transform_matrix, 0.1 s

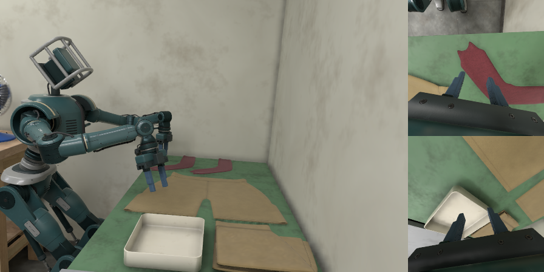R 589 -400 145, 31 -17 -93, 56 83 4, 51. L 502 253 87, 0 0 -100, 27 96 0, 50. Base. Camera 762 -1479 551, -2 98 -20, 100 4 7
right matrix: -0.770 0.556 0.314 0.589 0.531 0.830 -0.168 -0.400 -0.354 0.037 -0.934 0.145; gripper: 0.051
left matrix: -0.962 0.272 -0.003 0.502 0.272 0.962 0.003 0.253 0.004 0.002 -1.000 0.087; gripper: 0.050
base: 0.000 0.000 0.000

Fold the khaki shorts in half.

right matrix: -0.728 0.626 0.281 0.578 0.605 0.778 -0.168 -0.388 -0.324 0.048 -0.945 0.142; gripper: 0.049
left matrix: -0.923 0.384 0.000 0.510 0.384 0.923 0.001 0.243 0.000 0.000 -1.000 0.084; gripper: 0.048
